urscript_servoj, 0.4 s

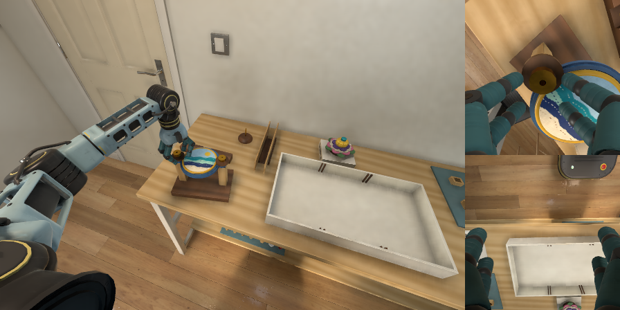R joints -32 83 61 131 -75 115 129, 308 -360 370, 0 0 -100, 0 100 0, 112, tips 19 -66 131, 19 66 131, -19 66 131, -19 -66 131. L joints 52 54 -47 82 -113 97 -11, 522 374 180, 0 0 -100, 87 -49 0, 39, tips 18 27 131, 19 -28 131, -19 -27 131, -19 27 131. Torso joints 779. Base. Head 20 46. Camera 129 27 681, 65 24 -72, 34 -94 0
servoj([-0.5501, 1.4558, 1.0575, 2.2826, -1.3012, 2.0129, 2.2572]) # right
rq_move(0) # right
set_thumb([0.019, -0.066, 0.131]) # right
set_index([0.019, 0.066, 0.131]) # right
set_middle([-0.019, 0.066, 0.131]) # right
set_ring([-0.019, -0.066, 0.131]) # right
servoj([0.9135, 0.9369, -0.8180, 1.4248, -1.9677, 1.6942, -0.1906]) # left
rq_move(167) # left
set_thumb([0.018, 0.027, 0.131]) # left
set_index([0.019, -0.028, 0.131]) # left
set_middle([-0.019, -0.027, 0.131]) # left
set_ring([-0.019, 0.027, 0.131]) # left
set_torso([0.779])
set_base([0.000, 0.000, 0.0000])
set_head([0.3497, 0.7982])

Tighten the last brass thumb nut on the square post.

servoj([0.9186, 0.8368, -0.7443, 1.3106, -2.0594, 1.7340, 0.8455]) # left
set_middle([-0.019, -0.026, 0.131]) # left
set_base([0.000, 0.000, 0.0001])
set_head([0.3480, 0.7986])
